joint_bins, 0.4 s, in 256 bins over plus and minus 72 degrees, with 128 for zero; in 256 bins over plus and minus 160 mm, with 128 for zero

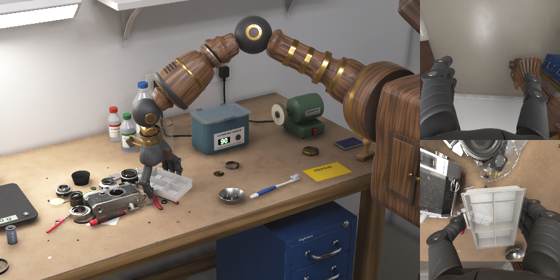R joints -50 141 74 -38 62 -35, 543 -561 834, -17 -8 -98, -88 -44 18, 87, tips 0 -48 144, 23 57 147, 0 57 146, -23 56 146. L joints 4 117 86 -63 96 -93, 426 601 1079, 0 0 -100, 0 -100 0, 126, tips 0 76 145, 23 -74 147, 0 -74 147, -23 -74 147. Torso joints 583. Camera 1298 995 1760, -46 -78 -42, -86 51 -1

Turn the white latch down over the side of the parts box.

130 127 130 127 125 128 207 128 119 129 128 129 128 128 129 128 128 129 128 129 127 128 127 129 128 255 128 128 128 128 128 128 128 128 128 128 128 128 128
